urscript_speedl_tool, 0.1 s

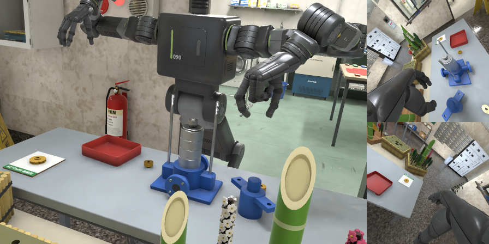R -375 132 1250, 0 100 0, -50 0 -86, 96, tips 15 -12 123, 21 106 124, 4 106 125, -13 107 122, -28 104 102. L 183 198 713, 1 100 -6, 100 0 8, 38, tips 15 -20 124, 24 -73 125, 7 -73 125, -10 -40 66, -22 -39 59. Base. Camera 455, 2 31 95, 100 -7 0

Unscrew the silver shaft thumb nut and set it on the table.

speedl(in_tool([0.000, 0.000, 0.000, 0.00, 0.00, 0.00]), a=5) # right
rq_move(0) # right
set_thumb([0.000, 0.000, 0.000]) # right
set_index([0.000, 0.000, 0.000]) # right
set_middle([0.000, 0.000, 0.000]) # right
set_ring([0.000, 0.000, 0.000]) # right
set_little([0.000, 0.000, 0.000]) # right
speedl(in_tool([0.047, -0.126, -0.089, 0.15, -0.05, 1.79]), a=5) # left
rq_move(154) # left
set_thumb([0.000, 0.000, 0.000]) # left
set_index([0.000, 0.000, 0.000]) # left
set_middle([0.000, 0.000, 0.000]) # left
set_ring([0.000, 0.000, 0.000]) # left
set_little([0.000, 0.000, 0.000]) # left
set_base([0.000, 0.000, 0.00])
